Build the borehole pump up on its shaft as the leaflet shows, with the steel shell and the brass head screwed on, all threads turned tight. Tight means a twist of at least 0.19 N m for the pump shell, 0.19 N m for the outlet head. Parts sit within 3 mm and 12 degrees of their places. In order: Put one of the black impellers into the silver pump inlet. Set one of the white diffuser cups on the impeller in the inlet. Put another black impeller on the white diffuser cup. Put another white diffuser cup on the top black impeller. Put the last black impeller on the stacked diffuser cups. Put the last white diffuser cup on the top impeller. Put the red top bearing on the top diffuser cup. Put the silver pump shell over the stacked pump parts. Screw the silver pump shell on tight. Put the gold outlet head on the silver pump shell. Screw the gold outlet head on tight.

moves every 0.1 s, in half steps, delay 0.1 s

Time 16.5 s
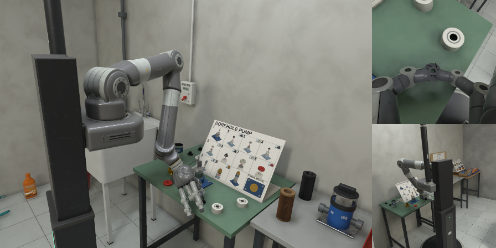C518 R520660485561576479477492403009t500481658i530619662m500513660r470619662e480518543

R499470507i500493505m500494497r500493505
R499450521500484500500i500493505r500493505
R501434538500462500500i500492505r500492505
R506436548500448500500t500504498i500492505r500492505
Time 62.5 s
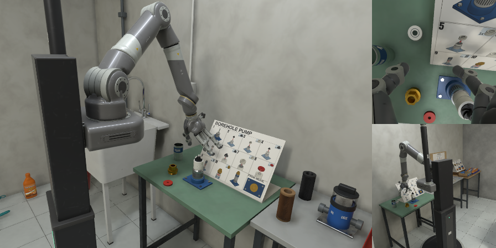C518 R518628563524594522570499429083t500441676i530624657m500547678r470623658e465472527

R495514570500572500500t500509500e492534533
R497516575501574497500t500499499i500500501m500496499r500501499e456548560
R496516563500562491500t500500499m500499500e428554570
R494516546499542485500t500501500m500498500e402556572
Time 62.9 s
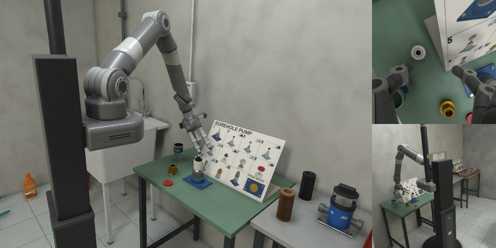C518 R518631578533594507524499403074t500447676i530625656m500545678r470623659e465479532

R497514535501530479500t500508500i500496503m500491499r500500499e387562568
R498514532500528478500t500505500i500500499m500501500r500502498e385570560
R500520531499526476500i500501499r500504496e382588555
R501526529495526473500r500505496e379612549
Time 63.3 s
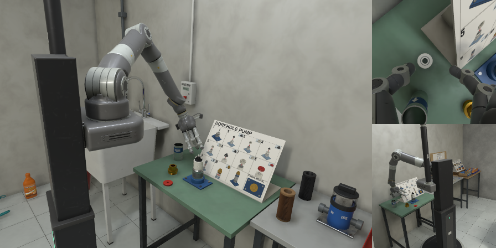C518 R518634585546589496498497400067t500452676i530623658m500542678r470620661e444492546

R500530527495526471500r500505496e383630539
R497532526495522471500e398634524
R499540521494516474500r500501499e421638513
R499540512494510479500r500501499e441624503
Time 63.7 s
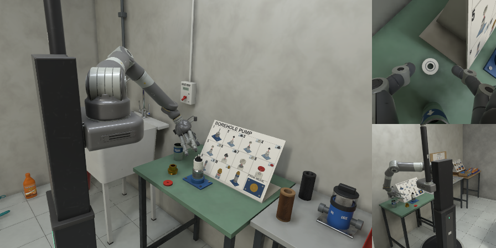C518 R517641591560578483478496403070t500452676i530625657m500545678r470624658e421518555

R500524504496504488500e466570499
Re490518498
R502498499502500499500
hold
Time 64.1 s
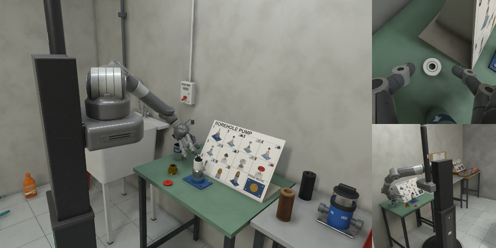C518 R517645592565573479474495403070t500452676i530625657m500545678r470623658e413534555

hold
R490482521502488508500e495474498
R480464541502474517500e494446496
R474452551501460524500e506416495
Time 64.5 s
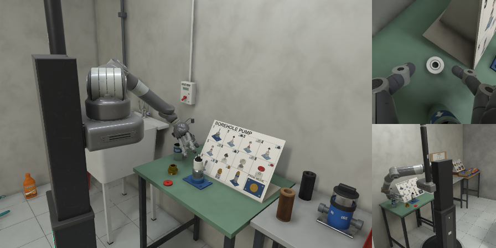C518 R516643595563576484481496402070t500452676i530625657m500545678r470623658e413532555

R471450555501450529500e528396493
R476454550499444530500e555388488
R481460543496440529500e588388483
R488466538494438528500
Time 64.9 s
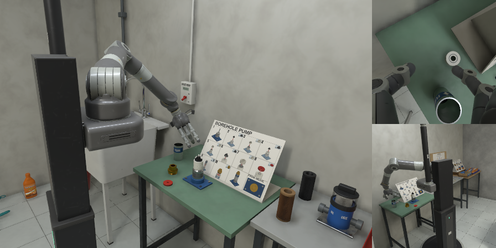C518 R510633607548587505521494402070t500452676i530625657m500545678r470623658e418512553

R490468534490436525500
R490472530489430523500
R493476526487426522500
R499480521482420518500
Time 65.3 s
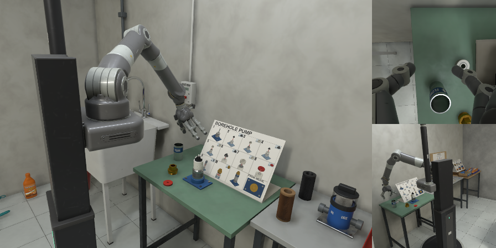C518 R506627614526595516568494426070t500452676i530625657m500545678r470623658e442493547

R503486514479416515500
R504494504478412513500
R510502497476408510500
R515510486477404503500
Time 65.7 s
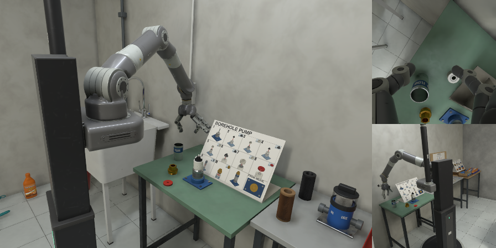C518 R506625617508599511599494485070t500452676i530625657m500545678r470623658e463492542

R521520474477404498500
R529532456479404495500
R539546440484410495500
R549556424491442496500
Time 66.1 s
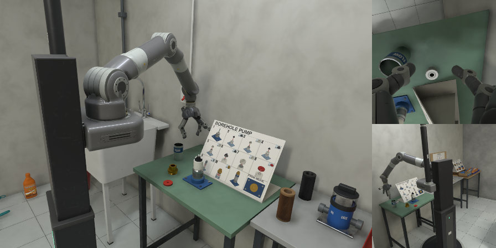C518 R512630609507600499582495557070t500452676i530625657m500545678r470623658e473499541

R551558419496478496500
R543550429
R531538446500500500500
R519522470500500500500
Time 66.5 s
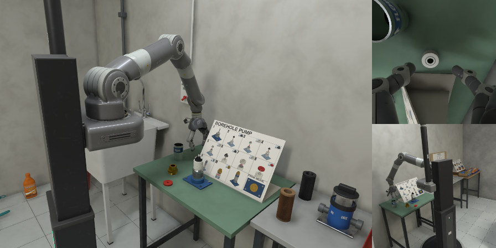C518 R522642593509600497570496571070t500452676i530625657m500545678r470623658e481501537

R506506490
hold
hold
R499520498t500503500m500497500
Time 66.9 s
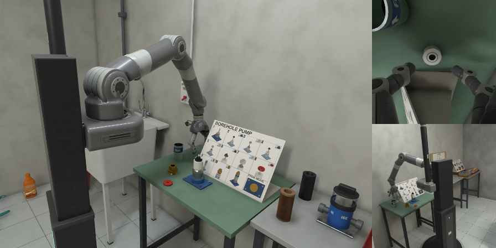C518 R523644591509600497570496571070t500452676i530625657m500545678r470623658e483501536

R499540498t500504500i500499501m500494500r500501499
R498552501t500503500i500500499m500497500r500502498
R500550500t500505499i500499501m500493499r500501499
R499542498t500501500i500501499m500501500r500503497
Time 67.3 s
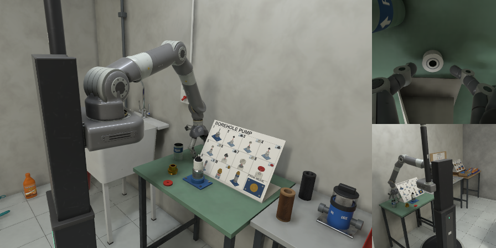C518 R523653591509600496570496571063t500455676i530624658m500541678r470623659e483507538

R499528498
R500512500
hold
hold
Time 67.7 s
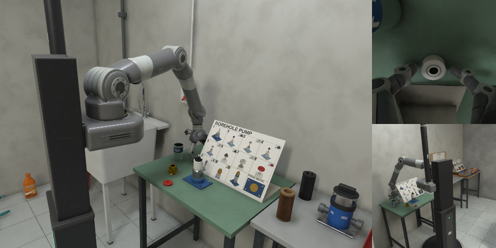C518 R523658590509600497570496571063t500456676i530625657m500542678r470622659e484512539

hold
R502500499
R502500499501502502500t500504500m500496500r500502498
R502500499t500512500m500488500
Rt500512500m500488500
Rt500512500m500488500
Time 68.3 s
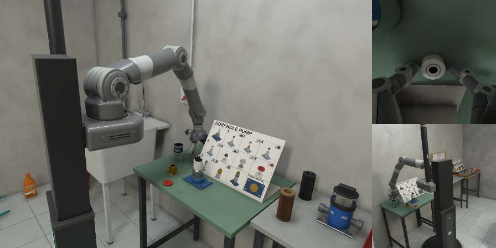C518 R523658590509600497571496570056t500459676i530625657m500538678r470622660e485512539

Rt500502499i500499501m500497499
R500500500t500503499i500496504m500493498r500501499
Rt500506498i500493506m500488496r500496503
Ri500493506r500493506
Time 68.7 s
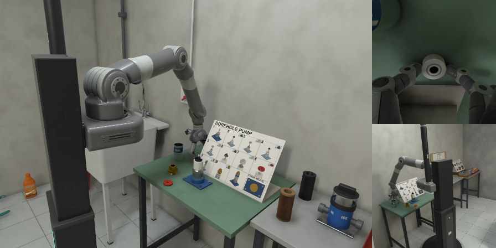C518 R523658590509600497571496570044t500465676i530624658m500532678r470621660e485512539

R500496500t500508498i500492506m500488497r500492506
R496482497i500492506r500495504
R490464494i500492506r500496503
R474440484t500508498i500492505r500496503
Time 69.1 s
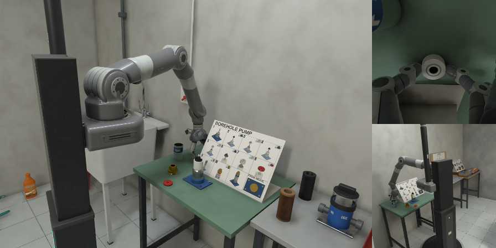C518 R523656590508600497571496570043t500465676i530614665m500531678r470612668e484511538

R455422473i500492505r500497502
R439416463i500493504
R432420458498502501500i500493504
R429424453498516501500
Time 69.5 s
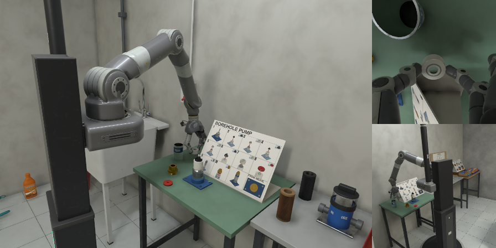C518 R514641585509600498571495570043t500465676i530605672m500531678r470607671e478493535

R434426444498532501500i500495502
R446430429496550502500
R466438414496562502500i500497501
R498454403498570501500i500496501
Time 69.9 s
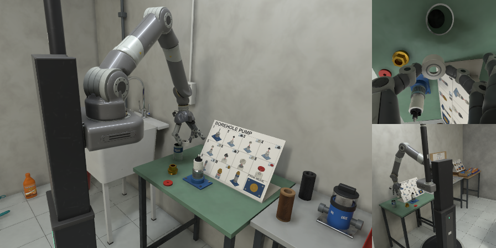C518 R500624572508600496585495552043t500465676i530598675m500531678r470605672e466473527

R528470396499574503500
R551484396497574504500
R562492400496570502500e536488464
R562498406498560501500e541494466
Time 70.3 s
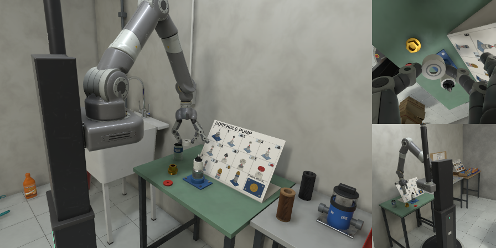C518 R504616550504600492600496500043t500465676i530594676m500531678r470605672e465464518

R561502411498548501500
R546510432498528501500
R531516455
R514512479
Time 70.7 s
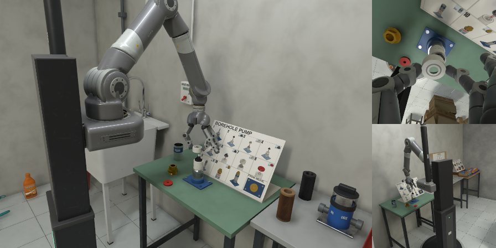C518 R517617531500600491593496464043t500465676i530594676m500531678r470605672e474463511

hold
hold
hold
hold
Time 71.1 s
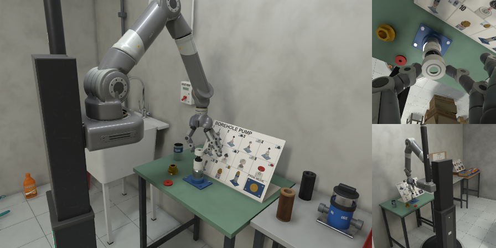C518 R519619529500600490593496464043t500465676i530594676m500531678r470605672e476464511

R497504499502500499500
R497518499
R499532498
R500530500
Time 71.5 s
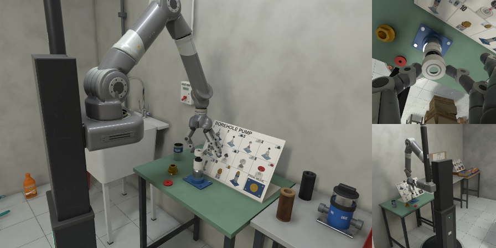C518 R518620529501600491593496464043t500465676i530594676m500531678r470605672e477465512

R500520500
R498516501
R500514500
R500508500
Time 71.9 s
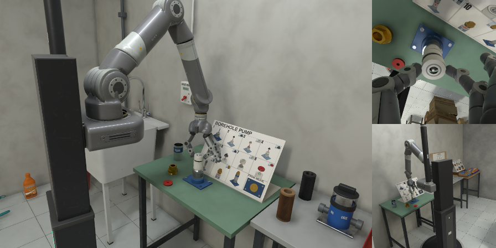C518 R518626529501600491593496464043t500465676i530594676m500531678r470605672e479468514

R500502500
hold
hold
Ri500501500m500489498r500503498
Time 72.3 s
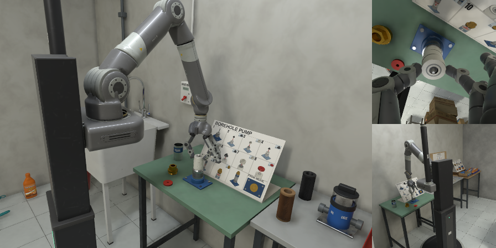C518 R518627529501600491593496464043t500465676i530594676m500531678r470605672e480469514

Rt500500502i500505498m500498502r500505496
Rt500478507i500515492m500515505r500510493
Rt500455504i500518490m500539504r500517487
Rt500451499i500522486m500555498
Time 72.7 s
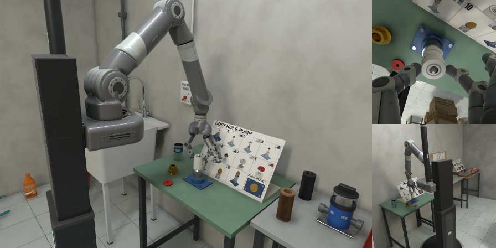C518 R518627529501600491593496464050t500461678i530600673m500535680r470607671e480469514

Rt500463495i500517488r500508494
Rt500478495i500511491m500523495r500505496
Rt500489496r500504496
hold
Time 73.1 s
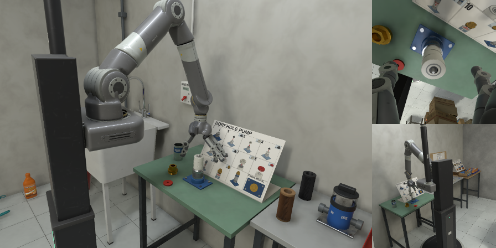C518 R518627529501600491593496464152t500412678i530623659m500588679r470621660e480469514

R497498499502502499500t500502499m500496500r500503497
R482486496508506498500t500510499m500488500
R462480488514510497500t500511499
R436500479521514496500t500510499m500490499
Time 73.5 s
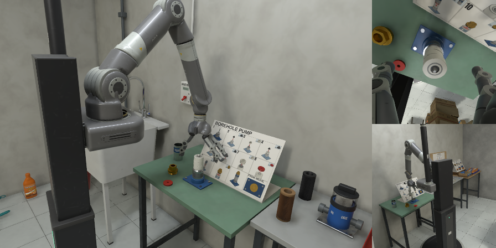C518 R517626529501600494592497462148t500413677i530624657m500584679r470621660e479467512

R411530475525516496500t500508499m500490499
R404546474516512496500t500507500m500489500
R402552475506504499500t500506500m500489500
R403560477t500507500m500488500
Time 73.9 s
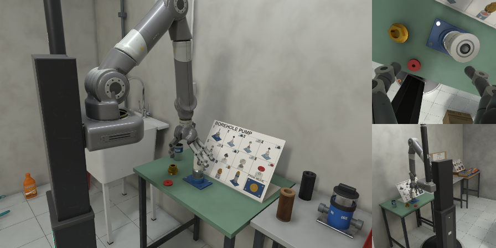C518 R499630524504600507588500453122t500425676i530625657m500570678r470621660e483464504

R412564477t500507500m500489500
R437560482t500508500m500488500
R462552490t500508500m500488500
R482530496t500509500m500488497
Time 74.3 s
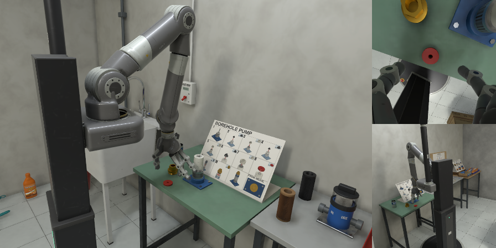C518 R481644519504600508588500453101t500432676i530625657m500556678r470621660e491477512

Rt500509500m500495500
R500500500t500510500m500496498
Rt500510500
Rt500509500m500498498
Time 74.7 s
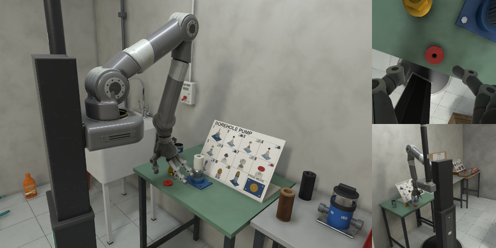C518 R479648518504600508588500453081t500442676i530625657m500546677r470621660e494482513

Rt500504498m500499499
Rt500502500i500498502m500494499r500502498
R503506501498502501500t500504498i500500501m500496493r500503497
R506528508495512503500t500509491m500497493
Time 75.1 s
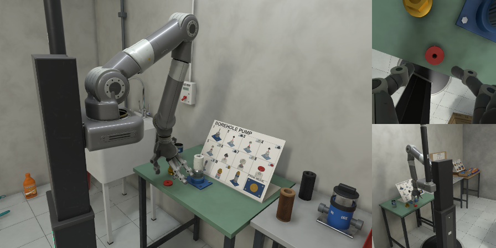C518 R479648519504600508588500453070t500449675i530624657m500543675r470621660e494482513

R509546513491520504500t500512484m500499492
R509556513490522507500t500509486m500497493
R508554512492518506500t500503494m500496493
R504540504
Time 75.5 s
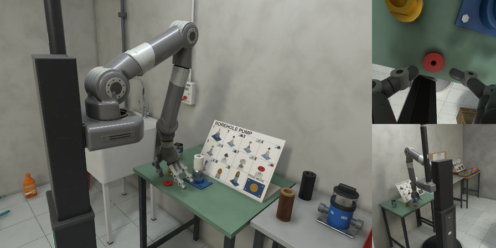C518 R480657521501600502581501442053t500461663i530624657m500538665r470620661e495490519

R500526500t500499500
R499512498t500500498
Rt500501502m500498499
Rt500502504i500496503m500493498r500501499
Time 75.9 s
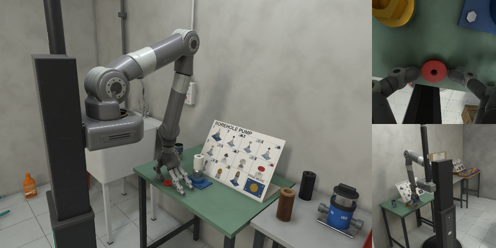C518 R481663521500600501579501439049t500462659i530624657m500535661r470620661e496496522

Rt500500501i500500499m500501500r500505496
Rt500505498m500495500
Rt500511497i500503498m500490500
Rt500511498
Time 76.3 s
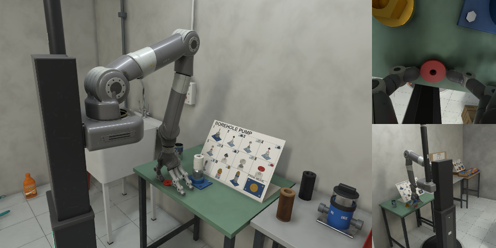C518 R481663521500600501579501439045t500464660i530623658m500532660r470621660e497496522

Rt500499499i500499501m500499499r500502498
Rt500500498i500495504m500495497r500498501
Ri500493506m500494496r500493505
R500494500t500502498i500492506m500495498r500492506
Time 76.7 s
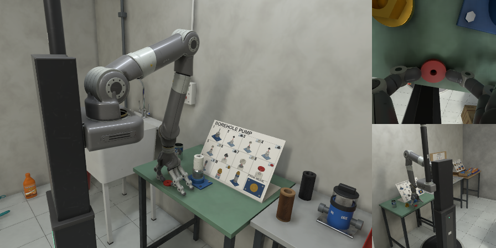C518 R481663521500600500579500439042t500465659i530623659m500530660r470621660e496496522

R500474500i500492506r500495504
R501448502t500504499i500492506m500496500
R507414501t500505499i500492505m500495499r500501499
R521390503i500492505m500494499r500500499
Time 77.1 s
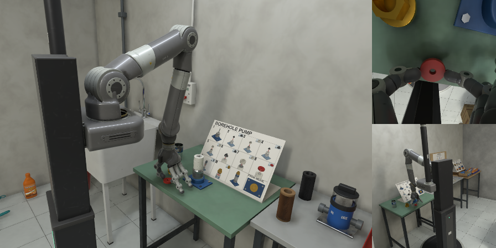C518 R481657521500600500579500439039t500465658i530613666m500528659r470610669e493490521

R545386509498498501500i500492505m500493498r500499500
R568396515i500492505r500501499
R588410519498498501500i500492505r500503498
R602424520i500493503m500493497
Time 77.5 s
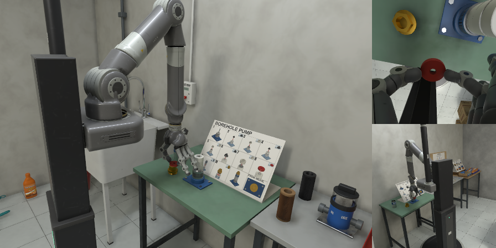C518 R491633523500600501579500439038t500466658i530604672m500528660r470604673e478467513

R611436520498498501500e490480480
R605458521
R574500514i500498501r500503498
R539528507499498498500
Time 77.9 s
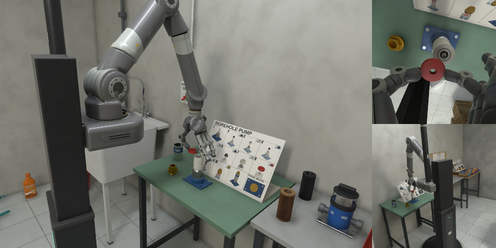C518 R513619528500600500580500440038t500466658i530596675m500528660r470605672e475461508

R514522502
hold
hold
hold
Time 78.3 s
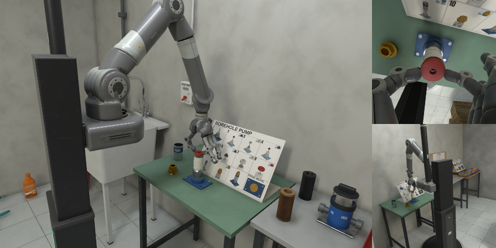C518 R518623529500600500581500441038t500466658i530595676m500528660r470605672e479465510

hold
R500500500497500499500
R499502498495500498500
R497506499
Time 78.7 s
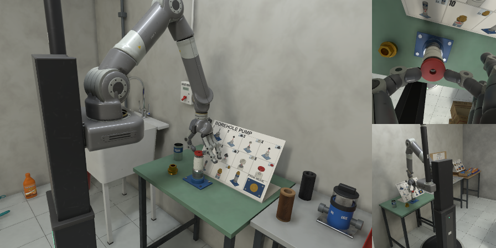C518 R519623528501600499581499441038t500466658i530595676m500528660r470605672e478465511

R498508501
R500510500
R501510497
R499510498
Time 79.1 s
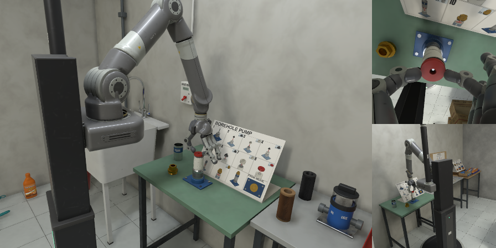C518 R518625528501600497581498441038t500466658i530595676m500528660r470605672e478467513

R500508500
hold
hold
Rt500504499
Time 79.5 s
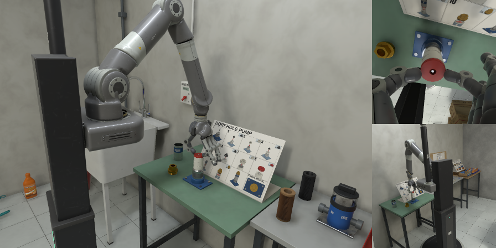C518 R518626528501600497581497441038t500466658i530595676m500528660r470605672e479468513

Rt500500503i500499500m500497501r500502498
Rt500488513i500498501m500514514r500498501
Rt500462520i500497501m500541520r500492503
Rt500449515i500497502m500557515r500490504
Rt500457505m500541504r500493501
